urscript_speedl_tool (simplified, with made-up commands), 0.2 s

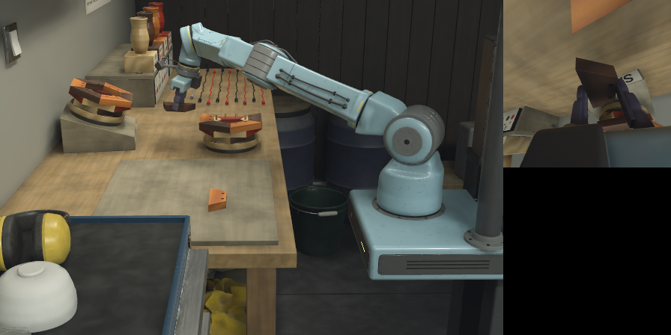R -211 491 1918, -25 97 6, -22 0 -98, 37. Camera 603, 0 34 94, 100 0 0

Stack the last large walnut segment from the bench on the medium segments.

speedl(in_tool([0.063, -0.028, -0.058, -0.21, 0.00, -0.66]), a=5)
rq_move(159)
